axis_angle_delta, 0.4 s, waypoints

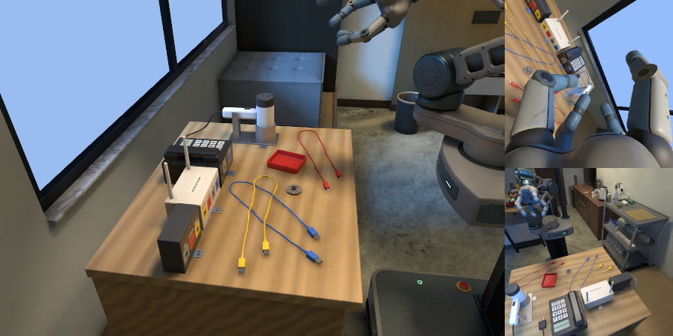R 452 -56 411, 85 1 -52, 19 -94 29, 65, tips 0 -39 157, 91 0 158, 0 45 160, -10 0 155. Camera 493 912 638, 16 -83 -54, -99 -17 -3

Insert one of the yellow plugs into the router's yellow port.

position: 0.0 0.0 0.0; gripper: 5.9; thumb: 0.0 0.0 0.0; index: -3.7 0.0 0.7; middle: 0.0 -0.5 -0.2; ring: 2.6 0.0 -2.0
